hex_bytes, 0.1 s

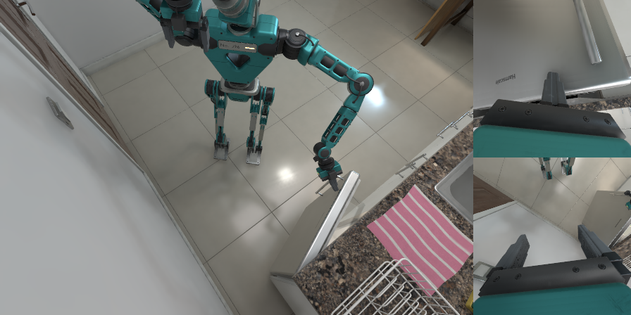R -138 530 599, 0 100 0, 99 0 -16, 94. L 461 1099 331, 43 69 -59, 90 -28 33, 0. Camera 1919, 0 92 40, 100 -1 0

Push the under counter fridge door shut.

8008008008008008000007908848AE7F77E37F1FFF
